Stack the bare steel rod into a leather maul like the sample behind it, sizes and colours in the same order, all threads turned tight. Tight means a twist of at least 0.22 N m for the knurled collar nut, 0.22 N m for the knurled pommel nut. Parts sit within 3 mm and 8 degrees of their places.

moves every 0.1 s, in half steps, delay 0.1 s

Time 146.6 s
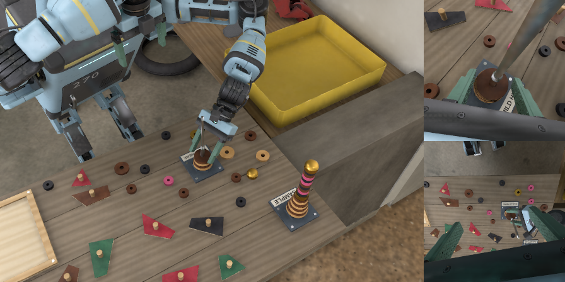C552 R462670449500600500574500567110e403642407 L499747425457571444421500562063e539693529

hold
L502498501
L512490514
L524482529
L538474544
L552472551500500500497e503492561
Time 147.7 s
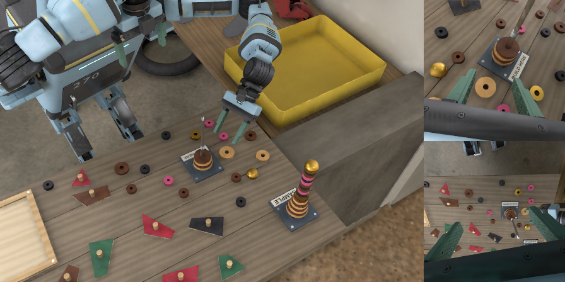C552 R462670449500600500574500567110e403642408 L518742440457571444421500562060e540694547

L507530502
L502522501
hold
hold
hold
L496520491
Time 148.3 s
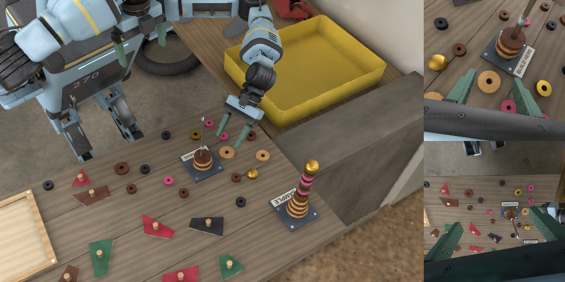C552 R462670449500600500574500567110e403642408 L519746440457571444421500561060e540695547

L494538483500500502500
L494544483
L495538489
L499530494
L500522500
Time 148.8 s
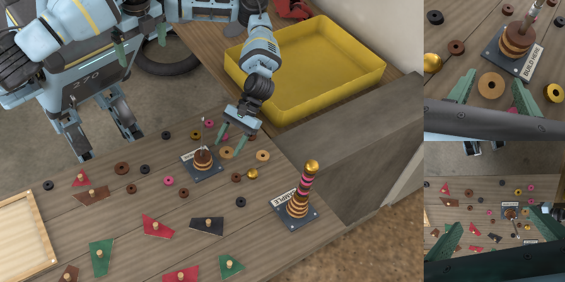C552 R462670448500600500574500567110e403642408 L518756437456571444421500561060e540700542

L500510500
L500506500
hold
hold
L500500500500500500477
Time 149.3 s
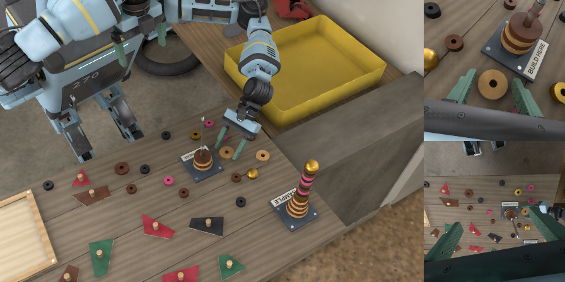C552 R462670448500600500574500567110e403642408 L518758437456571444421500561060e540701542

hold
hold
hold
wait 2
L500480500
L500460500
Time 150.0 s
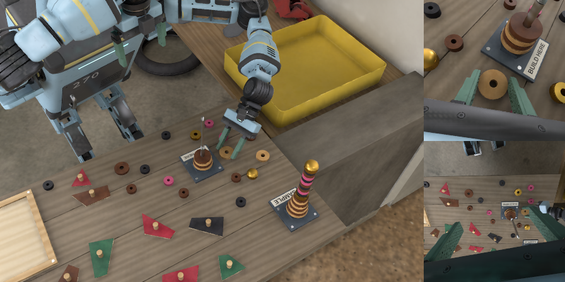C552 R462670448500600500574500567110e403642407 L518758437456571444421500561046e540700542

L496440501e501466504
L490426500
L486414501
L480408503
L480404503
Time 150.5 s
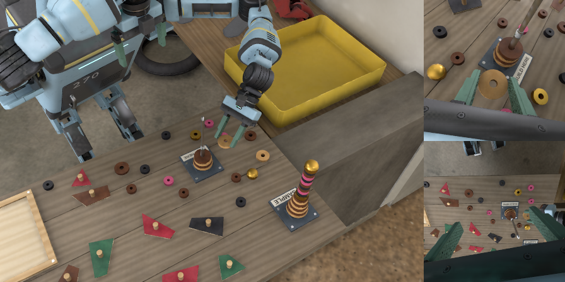C552 R462670448500600500574500567110e403642408 L515739437456571444421500561046e540691544

L482404500
L484404500e494454501
L485404499500500500500
L484406496
L482414492
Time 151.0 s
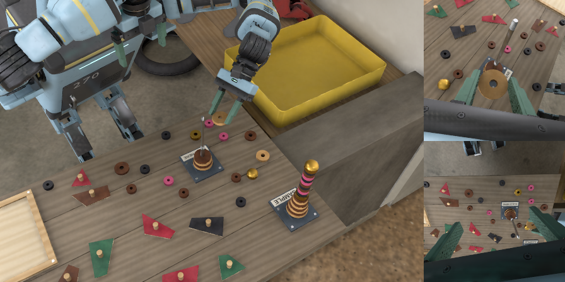C552 R462670448500600500574500567110e403642408 L511713438456571444421500562046e538680544

L480434486
L481454482
L483474480
L485488483
hold
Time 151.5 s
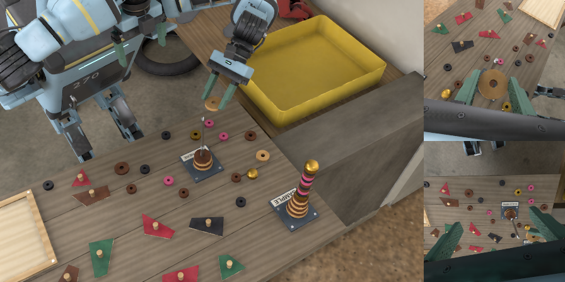C552 R462670448500600500574500567110e403642408 L505699434456571445421499562046e537675539

L497500497
hold
hold
L485502479e495484479
L469504458500498498500e491480457
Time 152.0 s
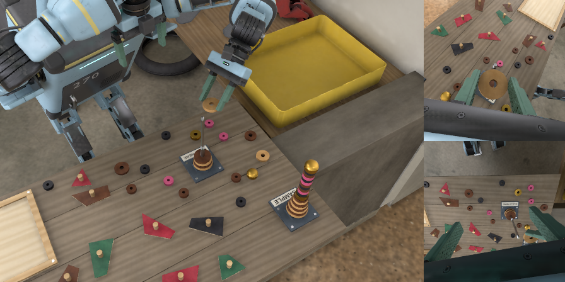C552 R462670449500600500574500567110e403642408 L504699431456570444421499562046e537674537

L467502459
L479506472
L491510488500500500500
L497518497
L500530500497500503500
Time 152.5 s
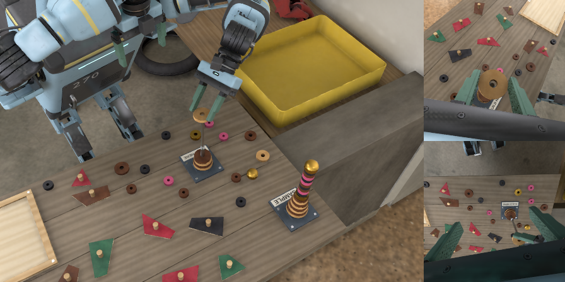C552 R462670449500600500574500567110e403642408 L498701425457571444421500561046e536673530

L500544502491500506500
L501562504484500512500
L501572504480502517500
L503578503478502518500
L503576505478500518500e509572535
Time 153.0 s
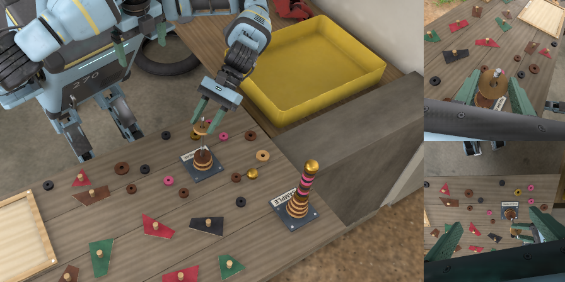C552 R462670449500600500574500567110e403642408 L499718425449557435421500562046e539688536

L501566506481500515500
L501552504486500510500
L500538502493500506500
L500524502
L500518502
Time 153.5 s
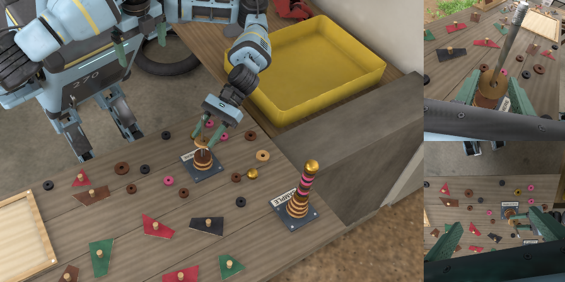C552 R462670448500600500574500567110e403642407 L500731426445545430421500561046e540700541

L500516500501500498500
L500516500509500494500
L500518502519500487500
L500516502523500484500
L500512500521500485500
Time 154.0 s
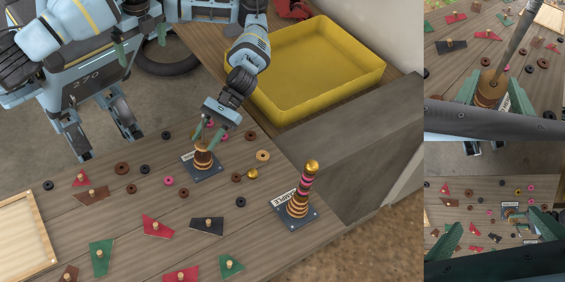C552 R462670448500600500574500567110e403642407 L499734426449556435421500561046e540695537

L502512500512500491500
L500516500
L501518504
hold
hold
